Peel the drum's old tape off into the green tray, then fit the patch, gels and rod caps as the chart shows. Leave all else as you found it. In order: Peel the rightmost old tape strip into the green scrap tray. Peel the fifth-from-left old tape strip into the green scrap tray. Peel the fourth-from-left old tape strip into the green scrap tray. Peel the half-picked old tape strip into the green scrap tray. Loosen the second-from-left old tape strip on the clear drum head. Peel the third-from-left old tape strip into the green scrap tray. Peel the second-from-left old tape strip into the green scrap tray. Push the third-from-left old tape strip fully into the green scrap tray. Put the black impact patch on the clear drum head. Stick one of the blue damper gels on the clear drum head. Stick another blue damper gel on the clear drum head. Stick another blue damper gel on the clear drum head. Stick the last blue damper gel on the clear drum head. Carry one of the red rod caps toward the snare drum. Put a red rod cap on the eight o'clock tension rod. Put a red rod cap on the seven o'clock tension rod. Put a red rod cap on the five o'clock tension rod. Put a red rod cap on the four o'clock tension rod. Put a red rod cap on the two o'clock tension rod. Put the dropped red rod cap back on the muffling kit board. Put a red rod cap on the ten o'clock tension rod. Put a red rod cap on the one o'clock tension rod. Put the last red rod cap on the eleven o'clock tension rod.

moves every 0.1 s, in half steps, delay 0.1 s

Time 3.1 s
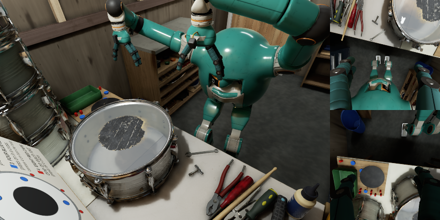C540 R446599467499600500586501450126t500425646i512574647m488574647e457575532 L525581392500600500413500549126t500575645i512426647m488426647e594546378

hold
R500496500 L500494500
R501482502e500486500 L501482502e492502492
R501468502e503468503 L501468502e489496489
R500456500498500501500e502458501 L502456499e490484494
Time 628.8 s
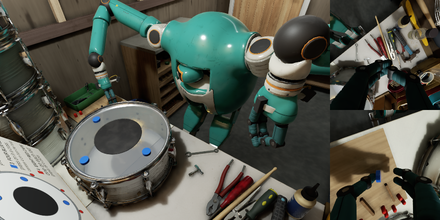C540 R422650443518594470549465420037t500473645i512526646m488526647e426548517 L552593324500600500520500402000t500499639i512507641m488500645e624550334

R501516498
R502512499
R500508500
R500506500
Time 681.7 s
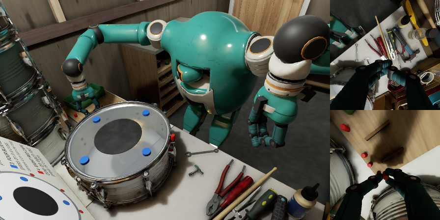C540 R406634418500600500593500536003t500488645i512508647m488507646e411569493 L552593324500600500520500402000t500499639i512507641m488500645e625550334

R530380527t500510496i500492497
R554390514502504499500e509454512 Le500502500
R584428487501512498500i500492496m500493497
R608468464501518498500
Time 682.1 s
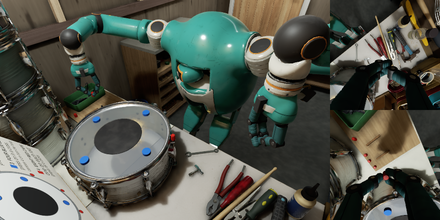C540 R417612420500600500595500532002t500488645i512509647m488507646e412560495 L552593325500600500520500402000t500499639i512507641m488500645e624550334

R622492452501520498500
R623500448500520500500
R623502448500518500500e491516391
R623502448499518498500e501510382
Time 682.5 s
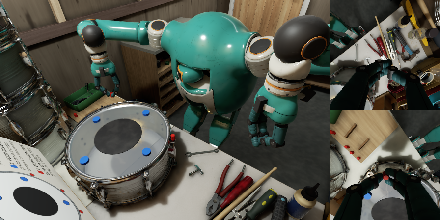C540 R440611411499600500598501520002t500488645i512508646m488507646e410563481 L552593324500600500520500402000t500499639i512507641m488500645e624550334

R623502450501520498500e511506375
R625502449501520498500e527504364
R624502447499520498500e538500367
R621502448499520498500
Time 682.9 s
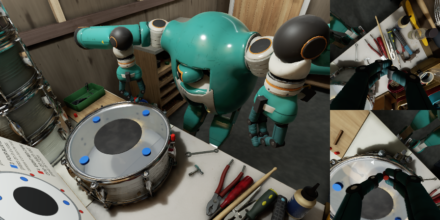C540 R468611399499600501600501506002t500488645i512508646m488507646e412565453 L552593324500600500520500402000t500499639i512507641m488500645e624550334

R610504455499516498500
R595508461499514498500
R569514473
R545516483
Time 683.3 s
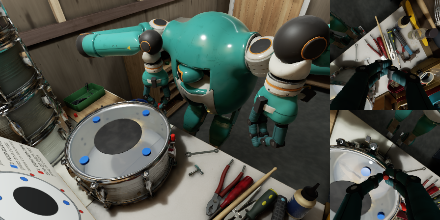C540 R492613390500600501600501494002t500488645i512508646m488507646e426565425 L552593324500600500520500402000t500499639i512507641m488500645e624550334

R523510494
hold
hold
hold
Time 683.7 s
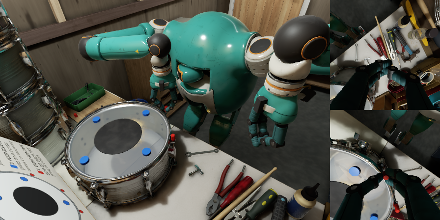C540 R495614389500600500600500494002t500488645i512508646m488507646e428565422 L552593324500600500520500402000t500499639i512507641m488500645e624550334

hold
R495502505498500499500
R491504513497500497500
R490504517497502497500
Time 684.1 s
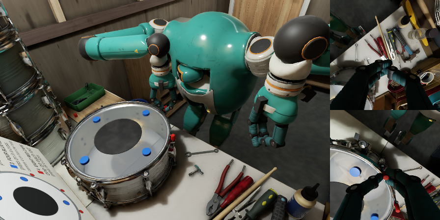C540 R494614390501600499600499494002t500488645i512508646m488507646e426566424 L552593324500600500520500402000t500499639i512507641m488500645e624550334

R490506517497500497500
R494506510
R497508503499500498500i500492497m500492496
R500508500
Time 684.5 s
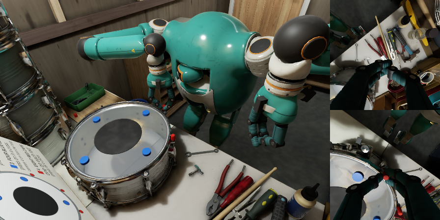C540 R493616392503600497600497494002t500488645i512508646m488507646e424567427 L552593324500600500520500402000t500499639i512507641m488500645e625550334

R500506500
R500506500
R500506500
hold
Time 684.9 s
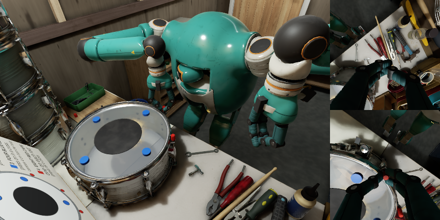C540 R492617392504600497600496494002t500488645i512509646m488506646e423568428 L552593324500600500520500402000t500499639i512507641m488500645e624550334

hold
hold
hold
hold
R500504500
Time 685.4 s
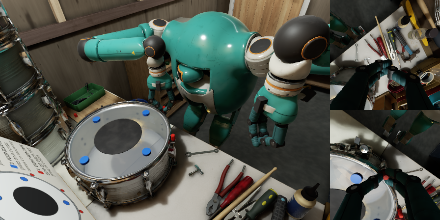C540 R493617392503600497600496494002t500488645i512509646m488506646e424569427 L552593324500600500520500402000t500499639i512507641m488500645e624550334

R500506500
hold
hold
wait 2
R500504500t500517492i500486494m500488495
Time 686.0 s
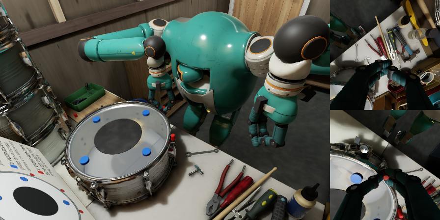C540 R493617392503600497600497494002t500489645i512509647m488507646e424569427 L552593324500600500520500402000t500499639i512507641m488500645e624550334

R500502500t500516492
Rt500505498i500495498m500496498
Rt500498500i500501500m500501500
Rt500497500i500502500m500503500
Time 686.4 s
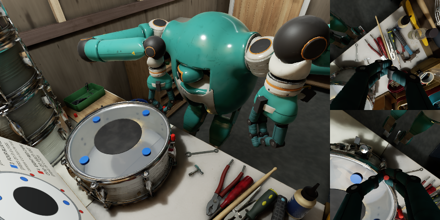C540 R493617392503600497600497494003t500489645i512510647m488507646e424569427 L552593324500600500520500402000t500499639i512507641m488500645e624550334

Rt500496500i500503500m500504500
Rt500495501i500504500m500504500
Rt500488501i500512500m500513501
Rt500486501i500512499m500515500
